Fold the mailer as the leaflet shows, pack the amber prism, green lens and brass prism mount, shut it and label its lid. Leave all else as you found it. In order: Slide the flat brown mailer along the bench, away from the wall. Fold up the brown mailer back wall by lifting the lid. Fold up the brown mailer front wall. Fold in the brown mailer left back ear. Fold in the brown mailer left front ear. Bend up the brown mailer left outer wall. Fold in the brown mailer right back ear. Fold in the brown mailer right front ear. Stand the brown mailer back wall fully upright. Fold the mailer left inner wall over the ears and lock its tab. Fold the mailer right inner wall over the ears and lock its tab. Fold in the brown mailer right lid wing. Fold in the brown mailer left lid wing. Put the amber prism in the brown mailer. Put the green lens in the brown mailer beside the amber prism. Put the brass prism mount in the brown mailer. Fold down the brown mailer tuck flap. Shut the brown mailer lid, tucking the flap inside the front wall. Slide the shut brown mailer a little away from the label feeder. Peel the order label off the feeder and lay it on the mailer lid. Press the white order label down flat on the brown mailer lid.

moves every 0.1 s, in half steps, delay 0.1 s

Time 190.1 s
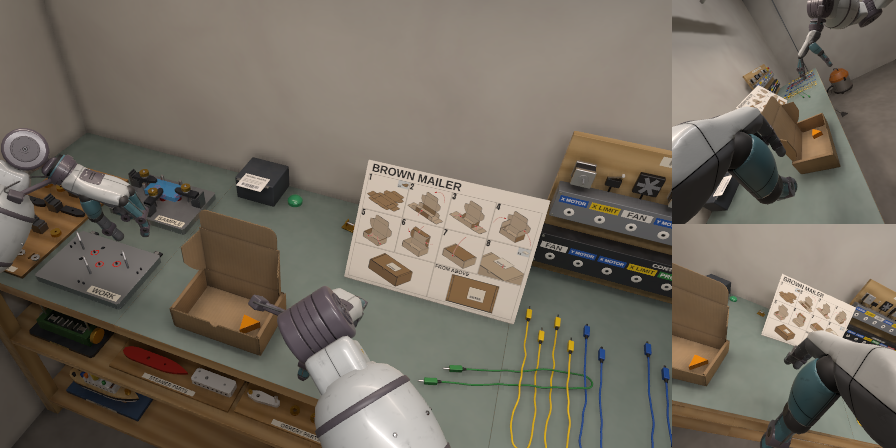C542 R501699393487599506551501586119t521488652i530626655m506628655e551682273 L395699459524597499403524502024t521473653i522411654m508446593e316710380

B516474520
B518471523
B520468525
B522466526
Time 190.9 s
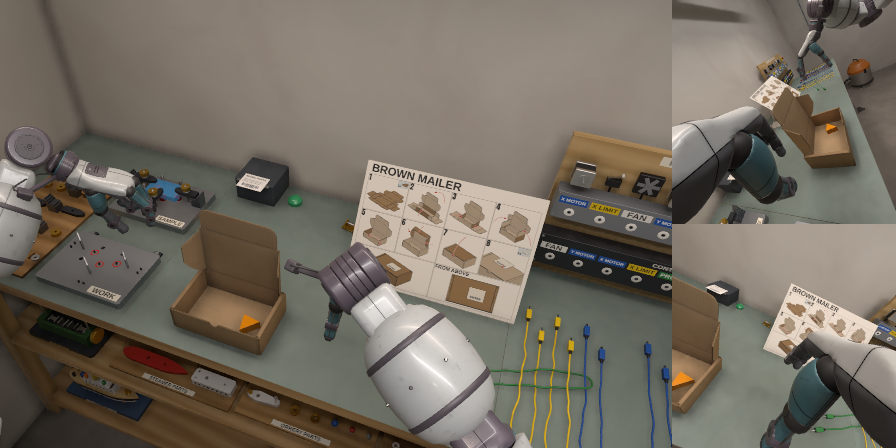C542 R510699417486599504539501592119t521488652i530626655m506628655e577682306 L395699467524597503404524488024t521473653i522411654m508446593e329710377

B525461530
B525461530
B525461530
B525462530
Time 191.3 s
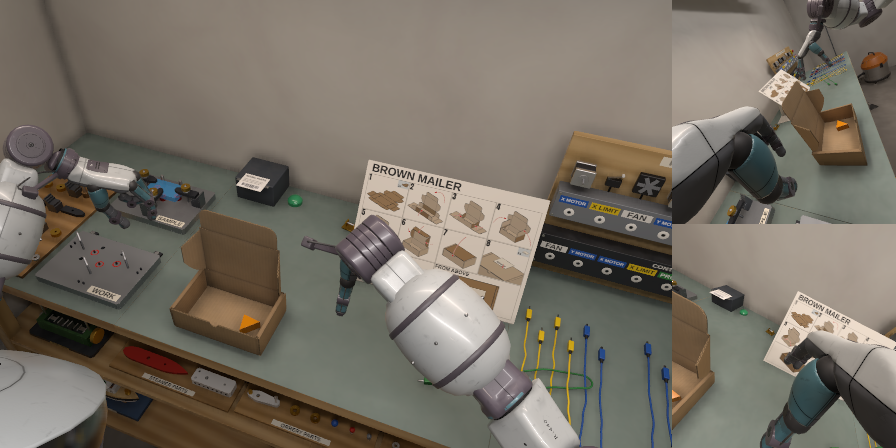C542 R514699432486599503530501595119t521488652i530626655m506628655e590682327 L395699472524597505405524479024t521473653i522411654m508446593e337710376

B524464529
B522465527
B521467526
B520469524
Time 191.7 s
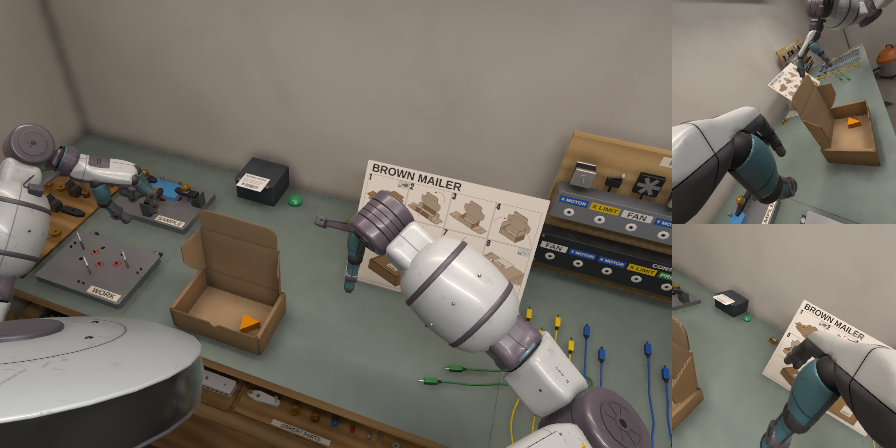C542 R516700446486599502522501598119t521488652i530626655m506628655e601682348 L394699476523597507407524471024t521473653i522411654m508446593e344710376

B518472522
B516474520
B514477518
B512481515
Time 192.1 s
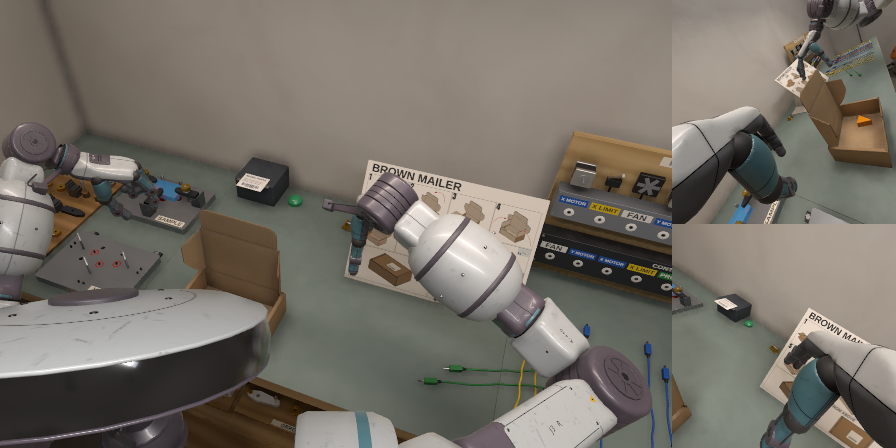C542 R517700458486599501516501599119t521488652i530626655m506628655e607682364 L393699479523597508409524465024t521473653i522411654m508446593e349710376

B510485512
B507488509
B505491506
B503495503
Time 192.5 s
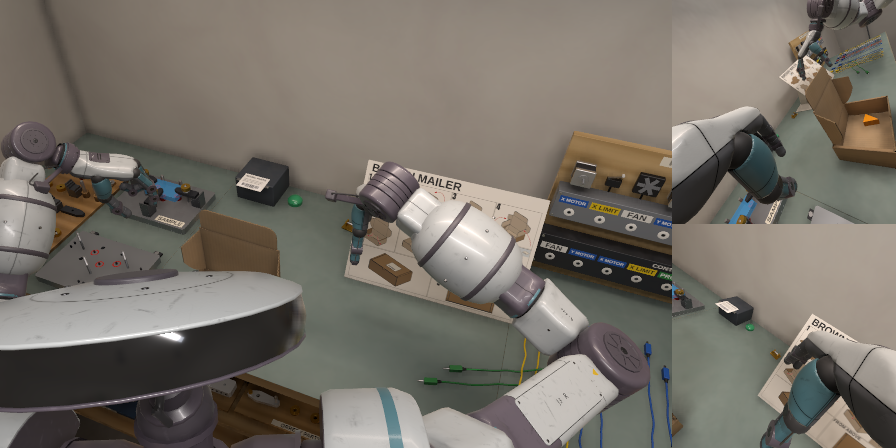C542 R517700463486599501512501599119t521488652i530626655m506628655e610682372 L393699481523597509411524462024t521473653i522411654m508446593e352710376

hold
hold
hold
R479514535
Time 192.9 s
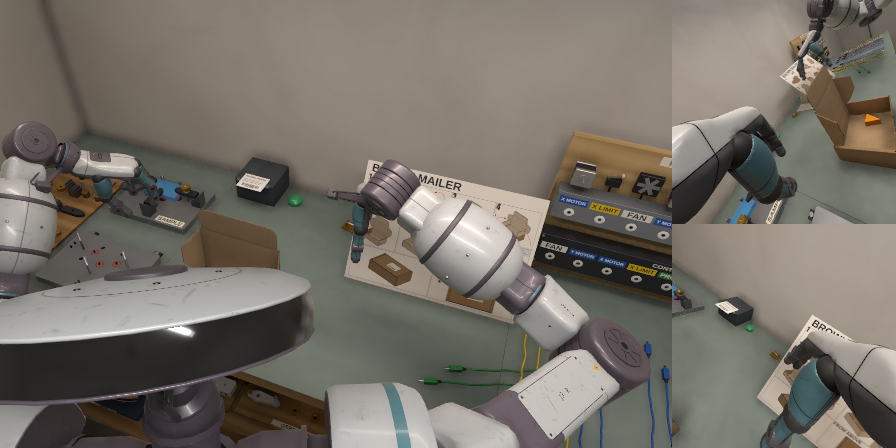C542 R517699464486599501512501599119t521488652i530626655m506628655e610682372 L393699481522597509411524462024t521473653i522411654m508446593e352710376

R458530572
R446540591
R447540593
R447538588e432516558
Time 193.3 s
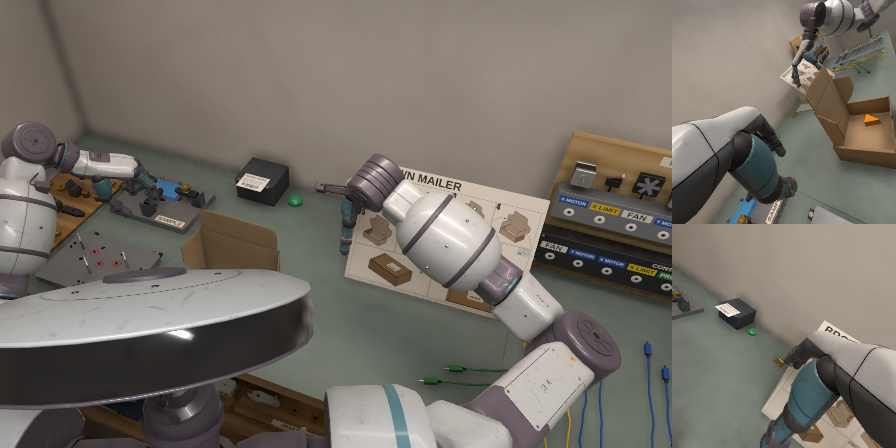C542 R509705478486599500512502599119t521488652i530626655m506628655e597688384 L393699481522597509411524462024t521473653i522411654m508446593e352710376

R447534585502500499500
R448534587
R448538590
R448540590
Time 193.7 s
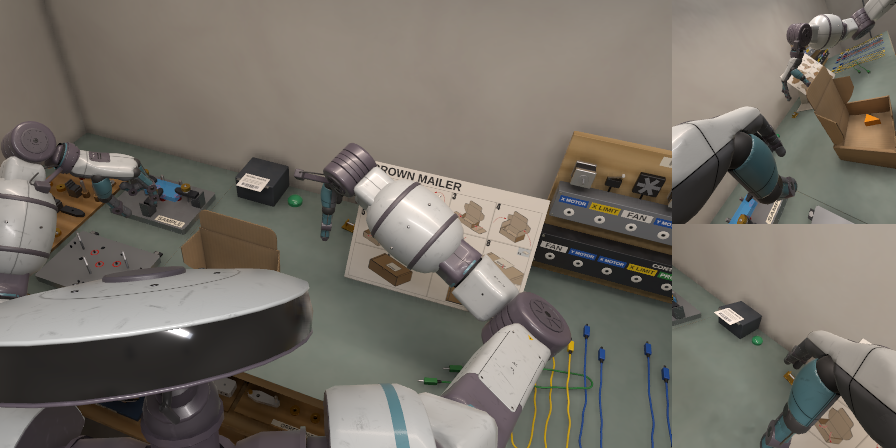C542 R498713496486599499512503599119t521488652i530626655m506628655e582691395 L393699481522597509411524462024t521473653i522411654m508446593e352710376

R447536588e423502546
R448536587e420496546
R448536587e416494543
R448536587
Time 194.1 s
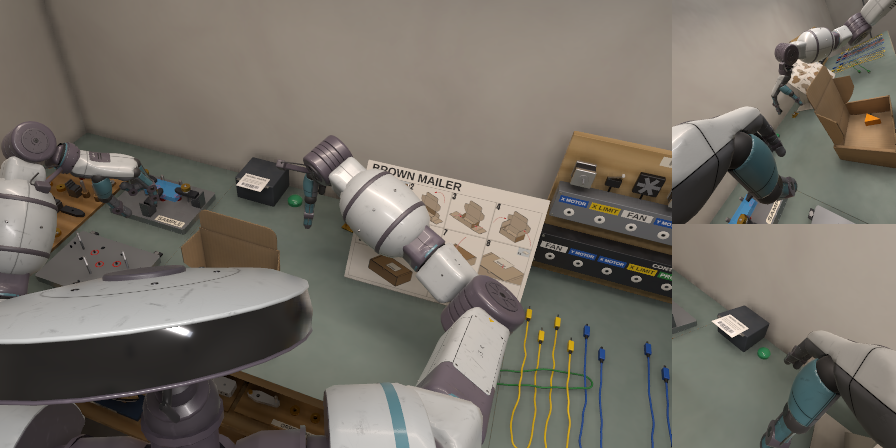C542 R487721515486599499512503599119t521488652i530626655m506628655e564690405 L393699481522597509411524462024t521473653i522411654m508446593e352710376

R448538590
R448536590
R452534581
R469520550503500498500
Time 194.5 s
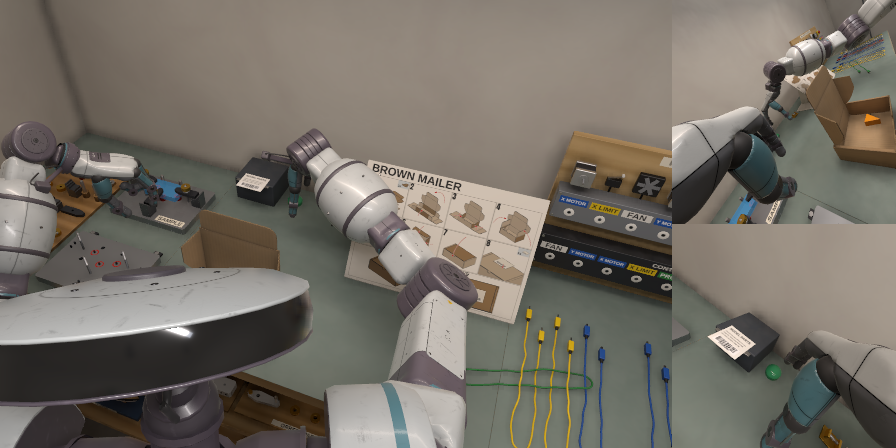C542 R475729535486599499512503599119t521488652i530626655m506628655e543687413 L393699481522597509411524462024t521473653i522411654m508446593e352710376

R489508520
R502498503
hold
hold
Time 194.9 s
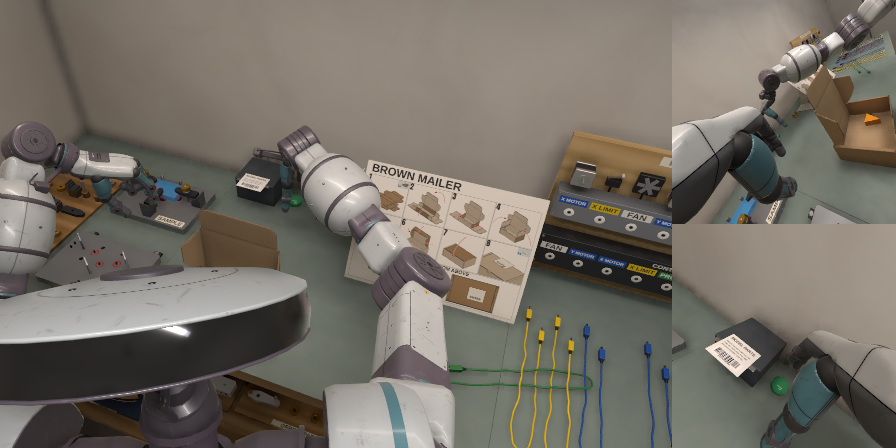C542 R474730538487599500512502599119t521488652i530626655m506628655e540687414 L393699481522597509411524462024t521473653i522411654m508446593e352710376

hold
R497500502
R497500502
hold
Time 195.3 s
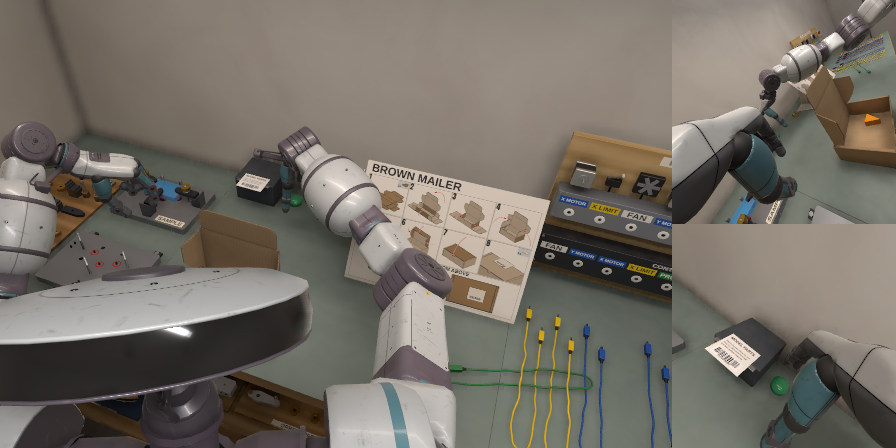C542 R474730538486599500512502599119t521488652i530626655m506628655e540687414 L393699481522597509411524462024t521473653i522411654m508446593e352710376

hold
hold
hold
R503522501
R503542501
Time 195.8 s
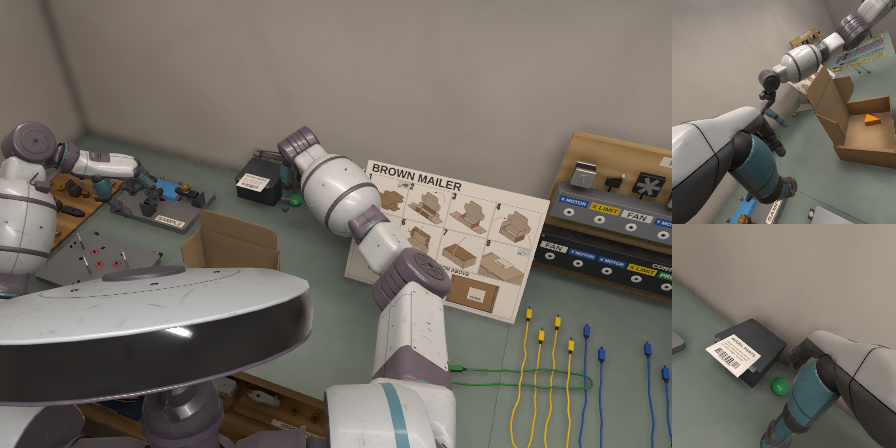C542 R474731538486599500512501599119t521488652i530626655m506628655e539687414 L393699481522597509411524462024t521473653i522411654m508446593e352710376

R502550499498500501500
R500540500e498510497
R500534500
R502528499
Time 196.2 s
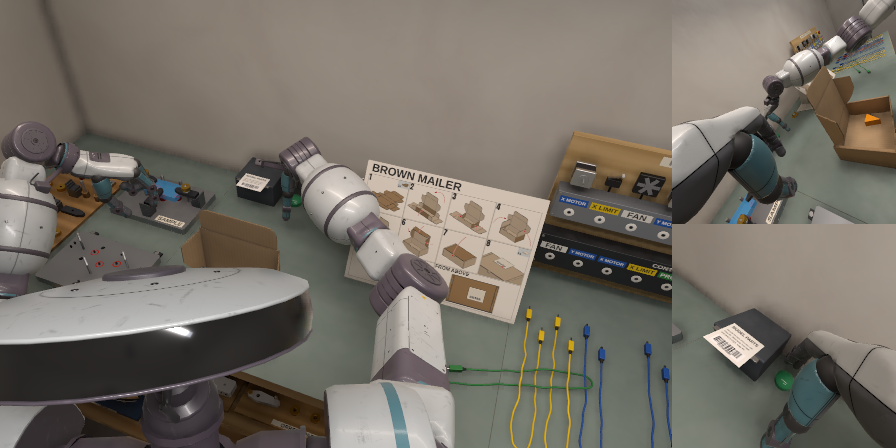C542 R474740538486599499512502599119t521488652i530626655m506628655e538690413 L393699481522597509411524462024t521473653i522411654m508446593e352710376

R500516500
hold
hold
hold
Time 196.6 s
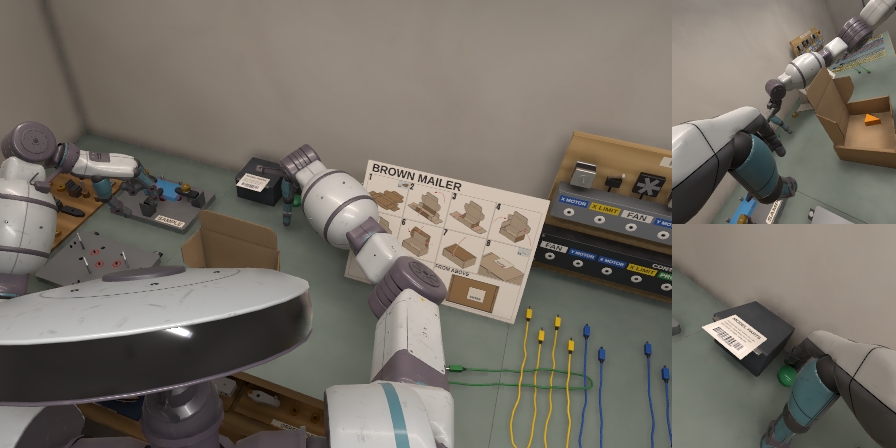C542 R474743538486599500512502599119t521488652i530626655m506628655e538691413 L393699481522597509411524462024t521473653i522411654m508446593e352710376

hold
hold
R502498499
R503498498
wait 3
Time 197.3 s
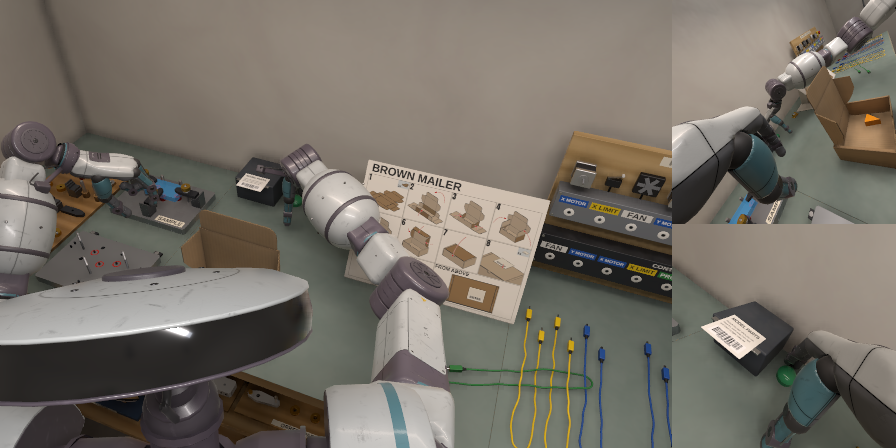C542 R475743538486599500512502599119t521488652i530626655m506628655e539691413 L393699481522597509411524462024t521473653i522411654m508446593e352710376

R497500486
R493500472
R494502465
R496502465
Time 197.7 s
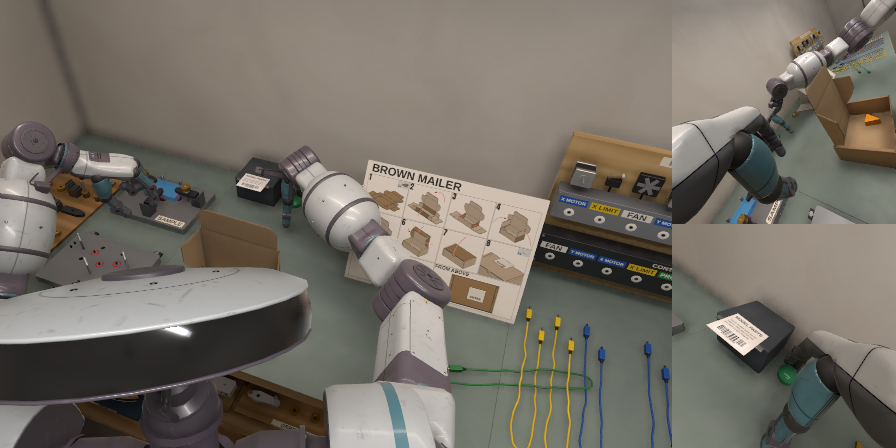C542 R474743534486599500512502599119t521488652i530626655m506628655e542694411 L393699481523597509411524462024t521473653i522411654m508446593e352710376

R496502465501500502500
R493500467
R497502479
R497498495
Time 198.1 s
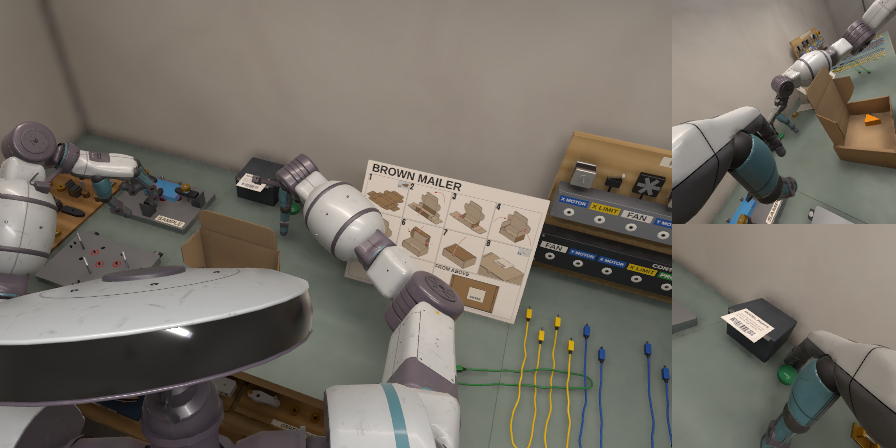C542 R473743527485599501512501599119t521488652i530626655m506628655e547697408 L393699481523597509411524462024t521473653i522411654m508446593e352710376

R500484507
R501468513e496476514
R502456515e497470515
R503452514
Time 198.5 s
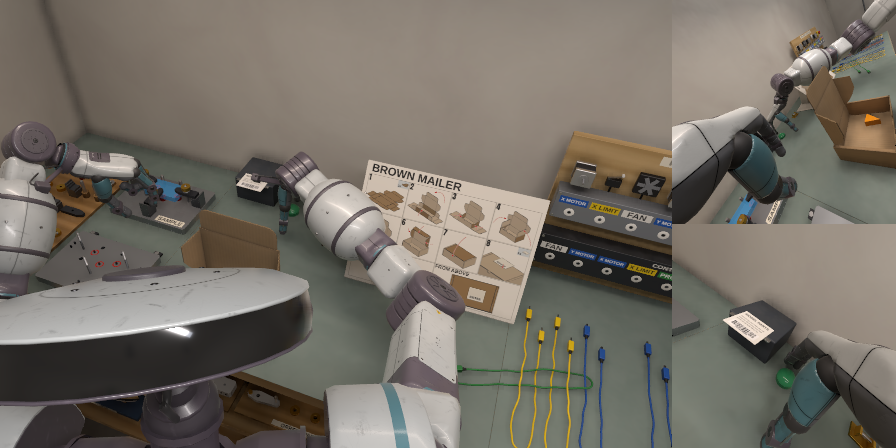C542 R473738529485599501512501599119t521488652i530626655m506628655e547693410 L393699481522597509411524462024t521473653i522411654m508446593e352710376

R502450515
R502450515
R501468509
hold
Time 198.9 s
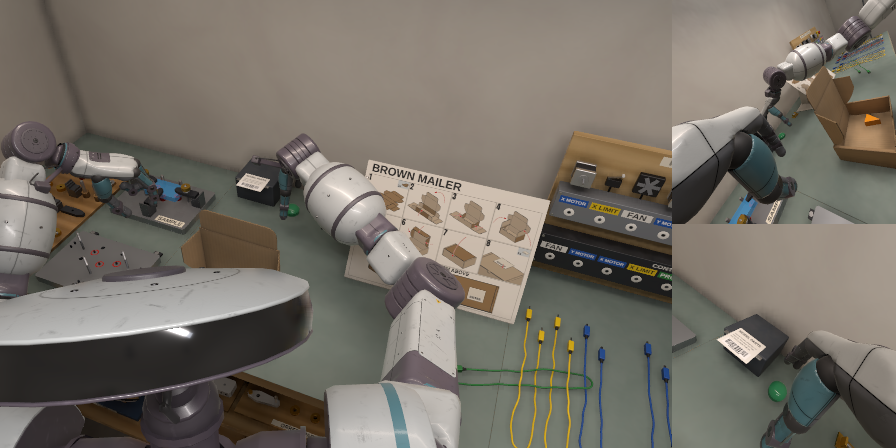C542 R473728532485599500512501599119t521488652i530626655m506628655e545689412 L393699481522597509411524462024t521473653i522411654m508446593e352710376

hold
hold
hold
Ri499502499m500492500
Rt500499500i496503499m500469493
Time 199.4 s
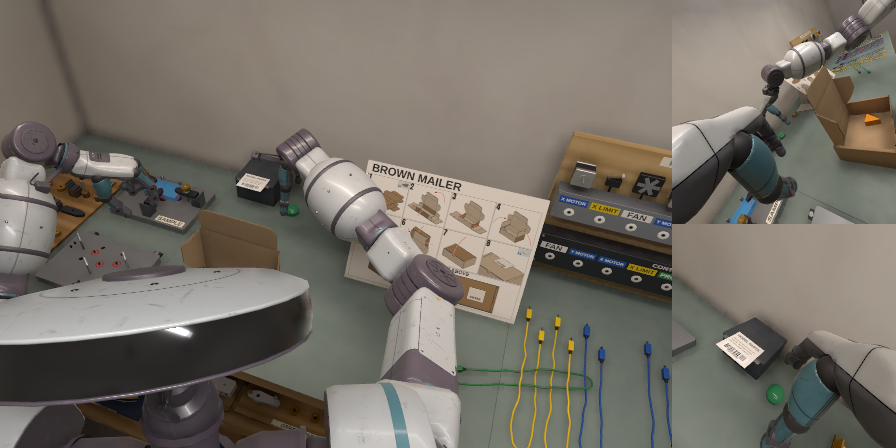C542 R473728532485599500512501599119t521488652i530626655m506628655e545689412 L393699481522597509411524462024t521473653i522411654m508446593e352710376

Rt500498500i494503498m501440470
Ri493504498m502438445
Rm502462453
hold
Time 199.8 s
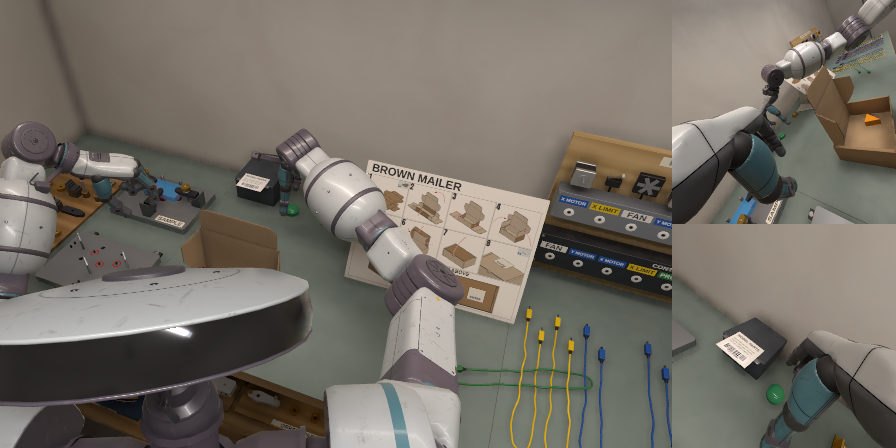C542 R473728532485599500512501599086t521487652i523626654m507560613e545689412 L393699481522597509411524462024t521473653i522411654m508446593e352710376

Rm501497491
Rm501499493
hold
Rm500500497
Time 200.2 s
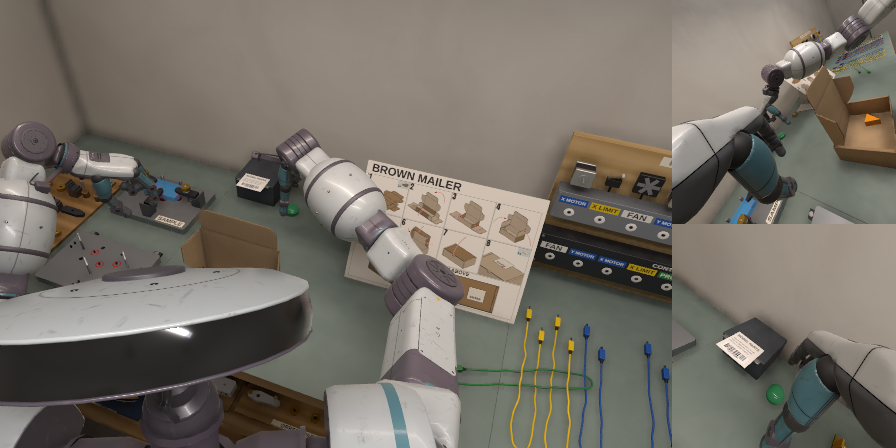C542 R473728532485599500512501599085t521486652i521629653m509555594e545689412 L393699481522597509411524462024t521473653i522411654m508446593e352710376

hold
R501500502t500508501i500497501
R500502504501500497500t500511502i500494502
R501504506500500496500t500513501i500491502
R501504506500500496500t500511500i500489501
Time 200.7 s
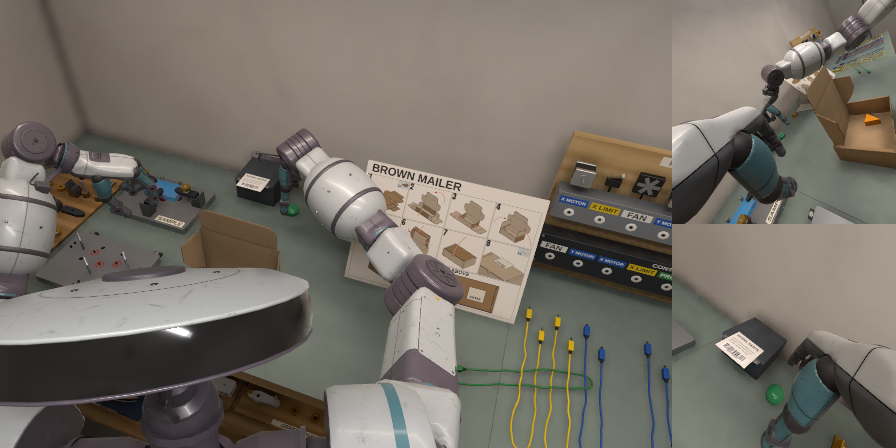C542 R473728532486599501512501599075t521495653i521625654m509555593e544688413 L393699481522597509411524462024t521473653i522411654m508446593e352710376

R503504505500498496500t500510500i500489500
R501504506502498496500t500510500i500491499
R501504506502498496500t500509499i500491500
R501504506500498496500t501510493i500491497
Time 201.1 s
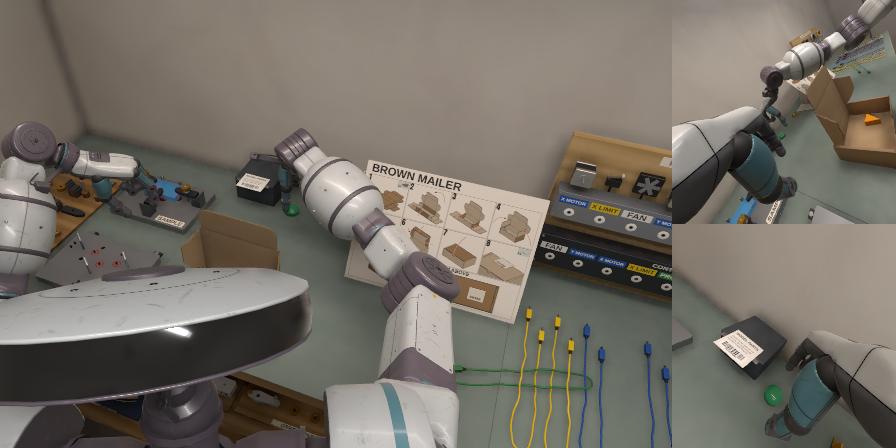C542 R474729534489599501511500599054t522508653i521610655m508555593e543688413 L393699481522597509411524462024t521473653i522411654m508446593e352710376

R501502506500500496500t502511485i501490491
R501502506501500497500t502510483i502490486
R500504504502498496500t501504489i502492486
R500504504501498495500t500503493i501496492
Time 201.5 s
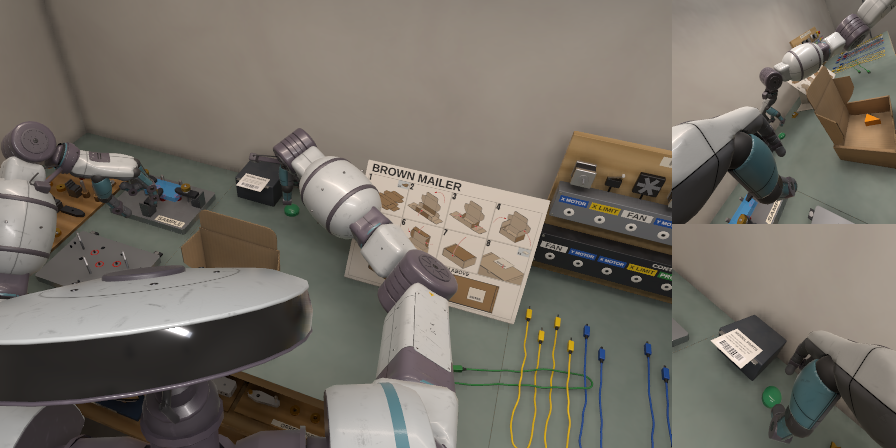C542 R474730535492600501510500599033t524522638i523596643m508555593e542687414 L393699481522597509411524462024t521473653i522411654m508446593e352710376

R501504506t500502497i499501502
R501504506500498496500t500501498i500499497
R501506506t501500499i501498496
R501504506502498496500
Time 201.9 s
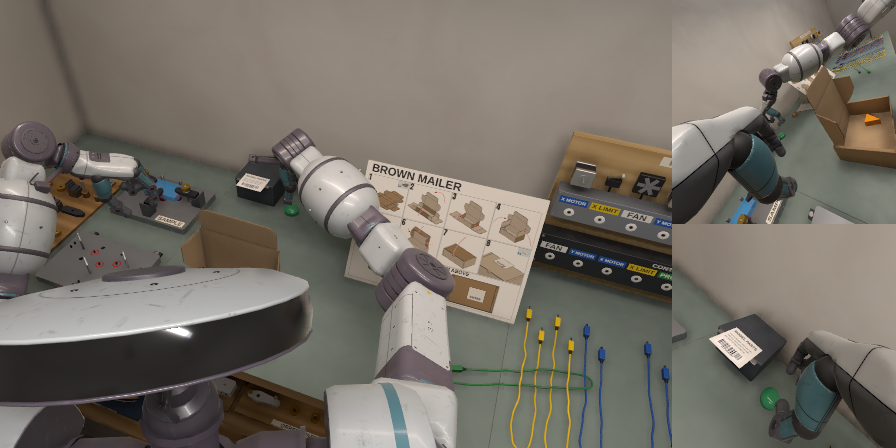C542 R475731536496600501509499600030t524524633i524594638m508555593e540686414 L393699481522597509411524462024t521473653i522411654m508446593e352710376

R503504505502500496500
R503504505500500496500
R501504506500498496500
R501504506501498495500
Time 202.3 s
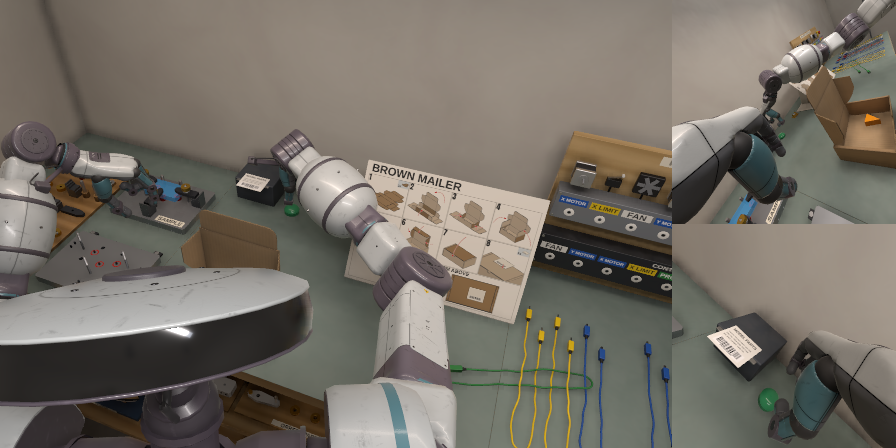C542 R475732537498600502508499600029t525524633i525592635m508555593e539685415 L393699481522597509411524462024t521473653i522411654m508446593e352710376

R500504504
hold
hold
R499522498
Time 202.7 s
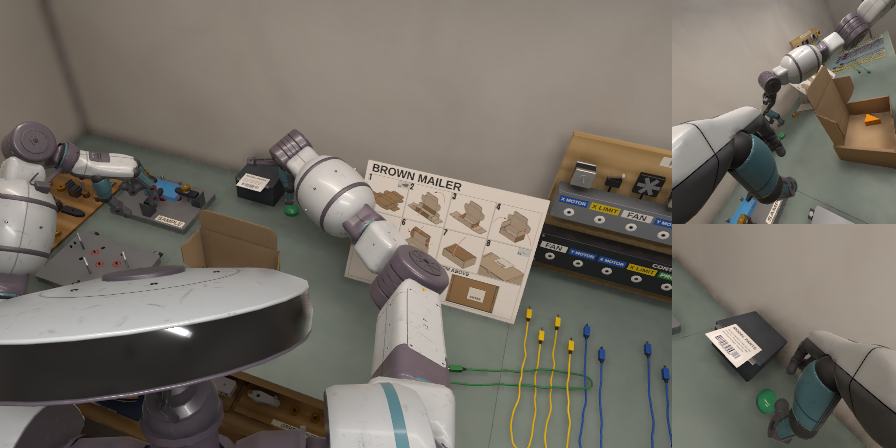C542 R475732538500600502507498600029t525524633i525592635m508555593e538685415 L393699481522597509411524462024t521473653i522411654m508446593e352710376

R499546498
R499556498e497518495
R499546503e497512495
R501538502
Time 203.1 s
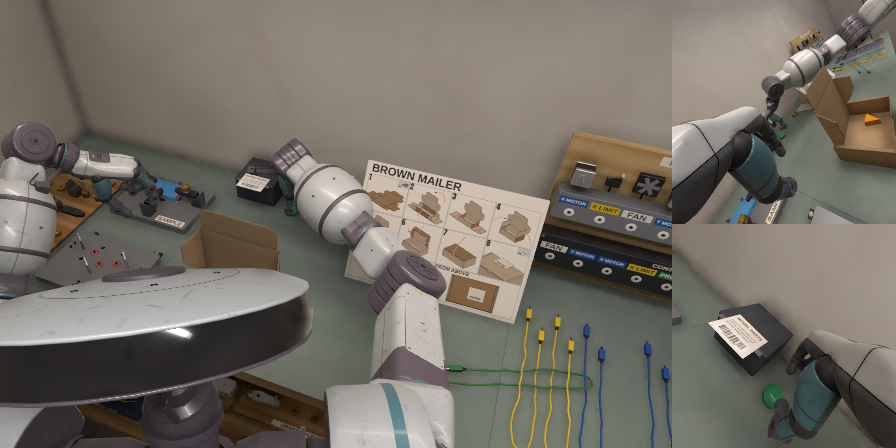C542 R475741538500600502507498600029t525524633i525592635m508555593e537689414 L393699481522597509411524462024t521473653i522411654m508446593e352710376

R500536500
R502528499
R500520500
R500510500
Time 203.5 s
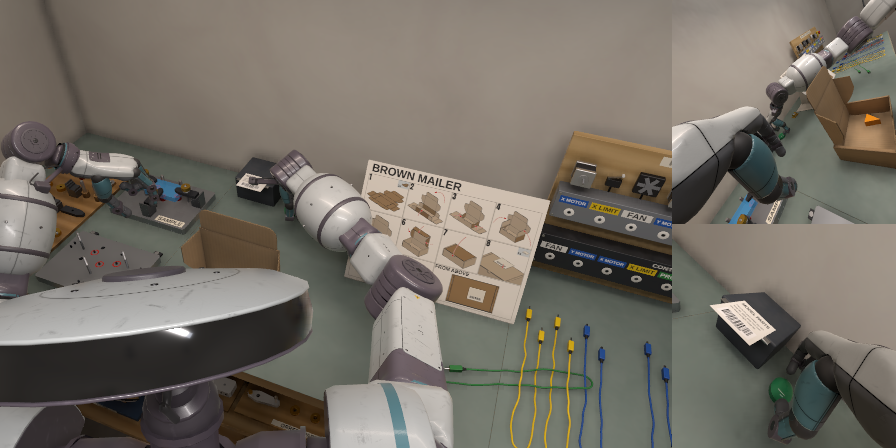C542 R475747538500600502507498600029t525524633i525592635m508555593e536691413 L393699481522597509411524462024t521473653i522411654m508446593e352710376

hold
hold
hold
R500502500
hold
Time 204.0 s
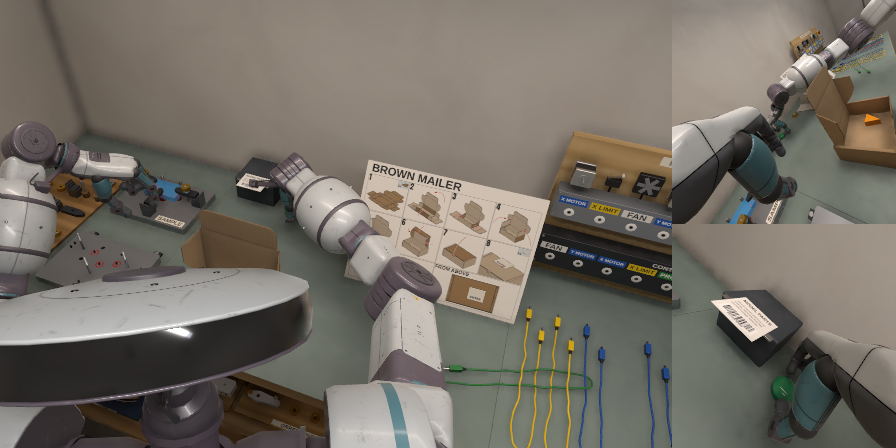C542 R475748538500600502507498600029t525524633i525592635m508555593e536691413 L393699481522597509411524462024t521473653i522411654m508446593e352710376

R500504500
R500504500
R500504500
R500504500
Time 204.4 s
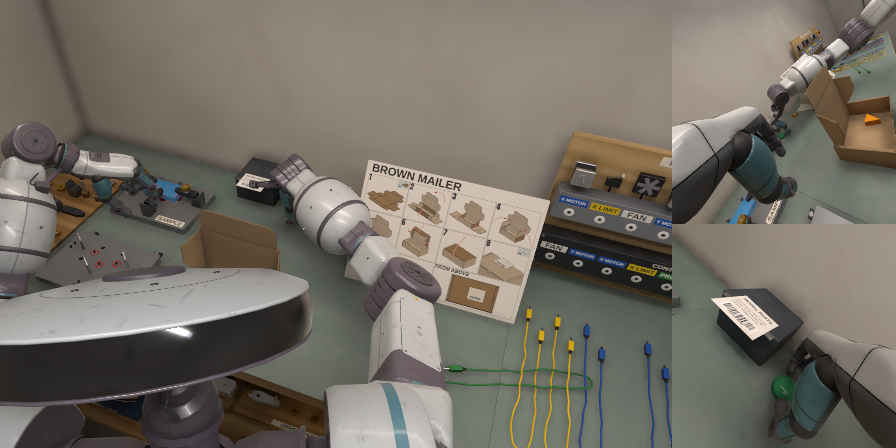C542 R475749538500600502507498600029t525524633i525592635m508555593e536692413 L393699481522597509411524462024t521473653i522411654m508446593e352710376

hold
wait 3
R500500500
R500502500
R500504500
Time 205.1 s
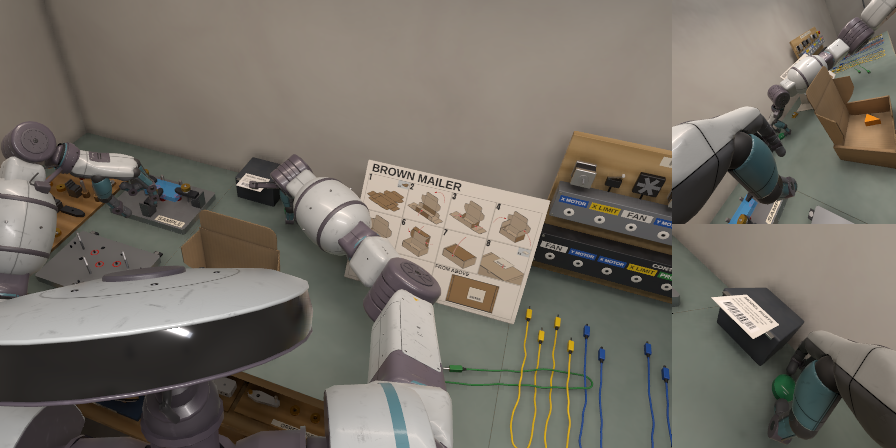C542 R475750538500600502507498600029t525524633i525592635m508555593e535692413 L393699481522597509411524462024t521473653i522411654m508446593e352710376

R500506500
hold
R500504500t499500500
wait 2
R500500500
